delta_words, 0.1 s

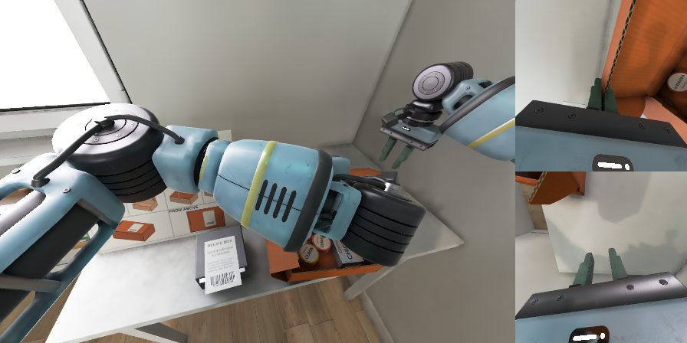R 382 303 393, 0 100 0, -46 0 89, 28. L 116 269 295, -9 46 88, 5 89 -46, 2. Base. Head 0 41. Camera 498, 0 66 75, 100 0 0

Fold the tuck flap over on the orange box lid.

R down 1 L right 4 down 4 near 34 tipnear 1 close 2 B500500500 E499500
